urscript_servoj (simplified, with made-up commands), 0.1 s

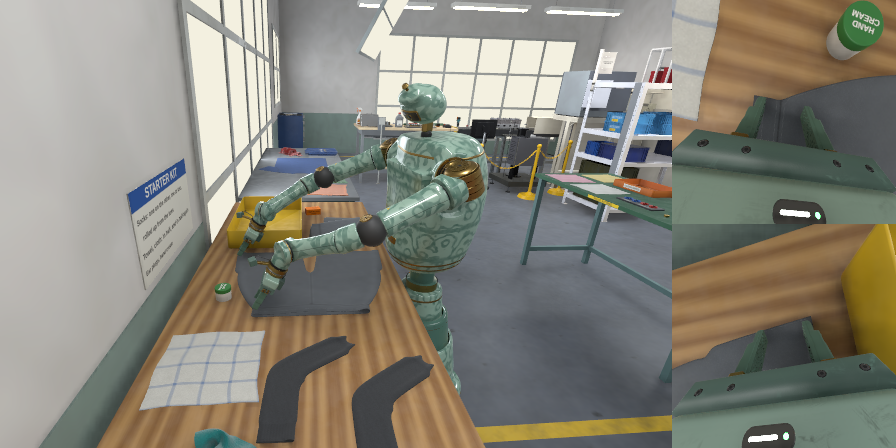R joints 72 26 -96 38 78 -42 51, 689 -343 839, 53 -10 -85, -21 -98 -1, 50. L joints 70 4 -92 41 70 -51 52, 660 64 836, 49 -11 -87, -22 -98 0, 50. Torso joints 378. Base. Camera 723 1132 1518, -28 -89 -36, -96 29 2
right: servoj([1.2593, 0.4541, -1.6696, 0.6619, 1.3693, -0.7295, 0.8850])
right: rq_move(139)
left: servoj([1.2291, 0.0744, -1.6110, 0.7191, 1.2215, -0.8876, 0.9041])
left: rq_move(139)
set_torso([0.378])
set_base([0.000, 0.000, 0.0000])

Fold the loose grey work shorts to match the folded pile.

right: servoj([1.2468, 0.4348, -1.6621, 0.6227, 1.3777, -0.7141, 0.8556])
left: servoj([1.2186, 0.0600, -1.6092, 0.6876, 1.2197, -0.8698, 0.8848])
set_base([0.000, 0.000, 0.0001])
